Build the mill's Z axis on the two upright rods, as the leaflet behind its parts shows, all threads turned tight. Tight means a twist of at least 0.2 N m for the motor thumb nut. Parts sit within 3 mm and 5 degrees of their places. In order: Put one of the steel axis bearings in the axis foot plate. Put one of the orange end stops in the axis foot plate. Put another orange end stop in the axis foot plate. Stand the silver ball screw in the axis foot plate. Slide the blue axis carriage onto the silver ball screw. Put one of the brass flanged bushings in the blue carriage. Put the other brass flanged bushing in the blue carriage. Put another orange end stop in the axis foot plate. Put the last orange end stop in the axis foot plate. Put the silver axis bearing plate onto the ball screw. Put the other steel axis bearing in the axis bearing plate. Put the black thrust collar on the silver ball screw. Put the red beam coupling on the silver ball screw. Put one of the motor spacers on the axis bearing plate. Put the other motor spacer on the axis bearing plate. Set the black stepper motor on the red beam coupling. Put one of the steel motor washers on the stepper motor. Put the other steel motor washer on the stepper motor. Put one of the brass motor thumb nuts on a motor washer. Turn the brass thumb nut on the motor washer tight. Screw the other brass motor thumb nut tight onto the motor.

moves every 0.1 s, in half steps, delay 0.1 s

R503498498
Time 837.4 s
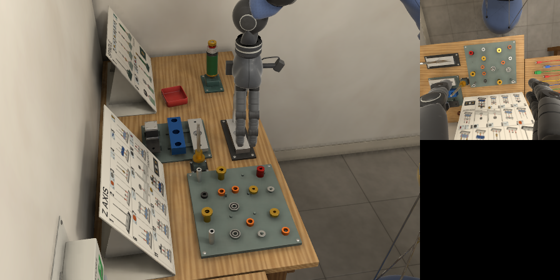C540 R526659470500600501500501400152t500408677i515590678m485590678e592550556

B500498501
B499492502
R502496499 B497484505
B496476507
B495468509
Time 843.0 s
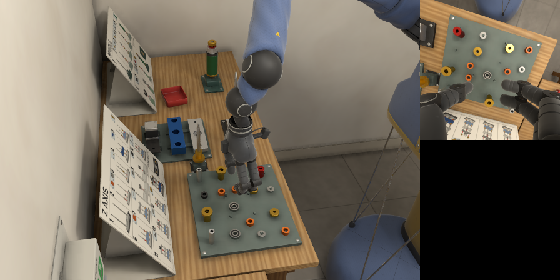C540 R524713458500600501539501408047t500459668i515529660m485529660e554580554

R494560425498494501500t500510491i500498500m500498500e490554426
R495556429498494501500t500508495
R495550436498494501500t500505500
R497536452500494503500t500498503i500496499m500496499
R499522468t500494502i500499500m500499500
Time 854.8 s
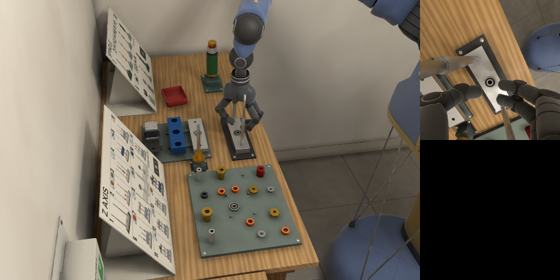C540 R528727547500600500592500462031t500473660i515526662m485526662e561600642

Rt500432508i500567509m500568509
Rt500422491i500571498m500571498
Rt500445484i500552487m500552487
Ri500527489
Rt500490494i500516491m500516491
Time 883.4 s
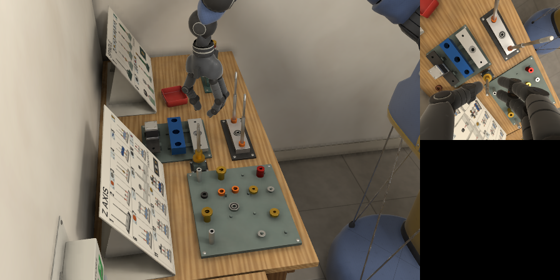C540 R497690515501600499589498454028t500474677i515525678m485524678e556580606

R479594476
R496608495
R501602502e473560500
R503576500
R503548498
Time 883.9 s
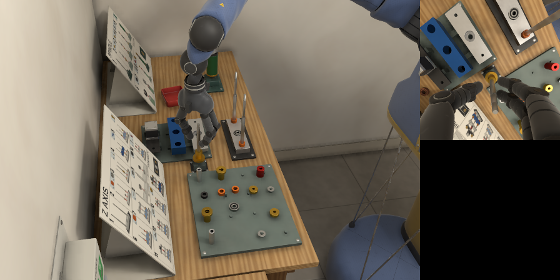C540 R494715512501600500589499454028t500474677i515525678m485524678e548593601

R503520498
R503504500
hold
hold
R502506499
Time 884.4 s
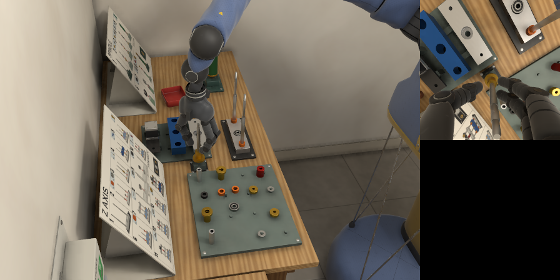C540 R494718512500600500589500454028t500474677i515525678m485524678e548595601

R502516496
R502520496
R500520497
R500514497
R503510498
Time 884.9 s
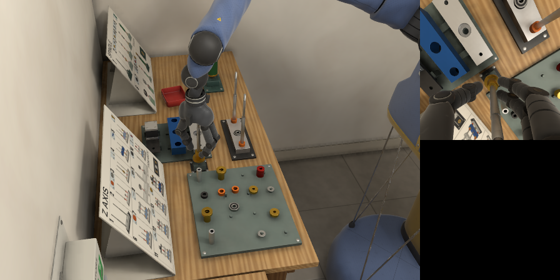C540 R494723512500600500589500454028t500474677i515525678m485524678e546599601

R503504498
hold
hold
Rt500506499i500495500m500494499
Rm500494499
Rt500506500m500495500
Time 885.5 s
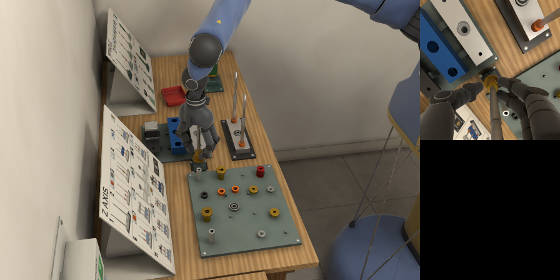C540 R494724512500600500589500454021t500478677i515522678m485521678e546599601

Rt500505500i500495500m500496500
Rt500505500i500495500m500501500
Rt500505500i500495500
Rt500505498i500497499m500496499
Rt500512495i500491496m500487496
